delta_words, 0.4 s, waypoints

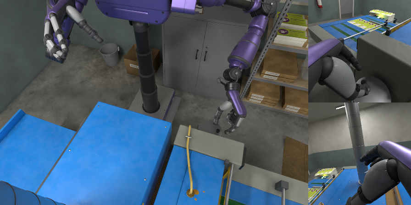R -341 510 698, 57 57 -59, -46 -37 -81, 168, tips 26 -19 216, 37 182 218, 7 183 219, -22 184 213, -49 181 180. L 368 1116 604, -49 77 -40, -64 0 77, 34, tips 26 -39 217, 26 -125 219, 11 -74 125, -17 -70 109, -37 -68 99. Camera 2107, -5 81 59, 100 6 0

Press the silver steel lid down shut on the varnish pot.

R right 0 tipaway 0 L right 25 up 46 away 3 tipaway 0 close 1t500500500i500500500m500498505r500500505l500500505
